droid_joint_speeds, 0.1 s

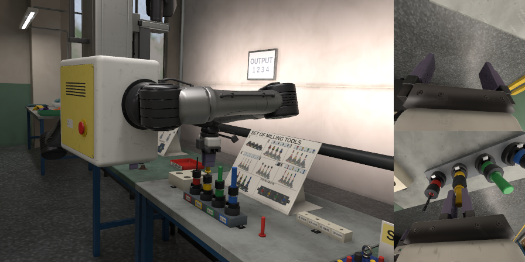R joints 94 14 -104 109 89 -76 110, 416 23 174, 0 0 -100, -26 -96 0, 13. L joints -20 53 12 144 60 -111 38, 257 369 118, 0 0 -100, 0 -100 0, 94. Torso joints 350. Base. Camera -395 -918 458, 62 78 -13, 78 -62 4

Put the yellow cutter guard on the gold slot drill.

[-0.07, -0.02, -0.04, -0.03, -0.07, 0.04, 0.00, 0.92, 0.00, 0.00, 0.00, 0.00, 0.00, 0.00, 0.00, 0.00, 0.000, 0.000, 0.000, 0.00]
